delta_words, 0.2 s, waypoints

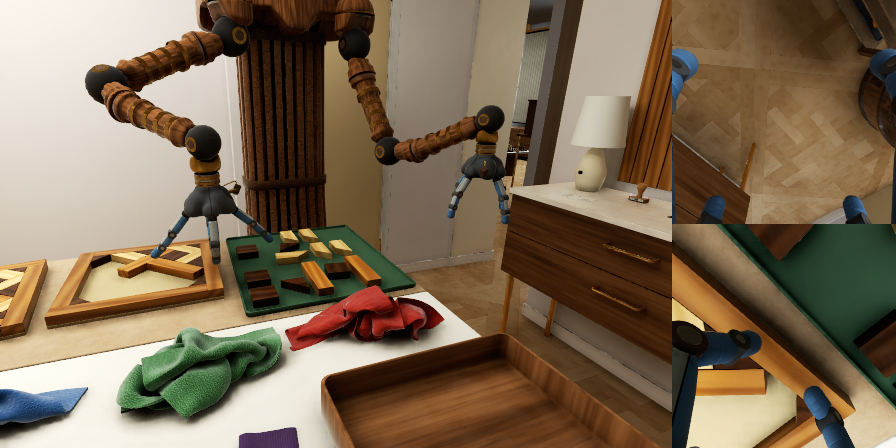R -316 393 930, 0 100 1, 35 1 -93, 65, tips 0 -42 179, 145 0 158, 0 42 179, -141 0 162. L 464 348 1192, 0 100 0, -90 0 -43, 195, tips 0 110 179, 110 0 179, 0 -110 179, -110 0 179. Base. Camera 466, 0 32 95, 100 -1 0

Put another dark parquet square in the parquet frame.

R right 51 near 21 tipaway 0 close 1t500500500m500500500r496500496 L right 0 tipaway 0 B500500500
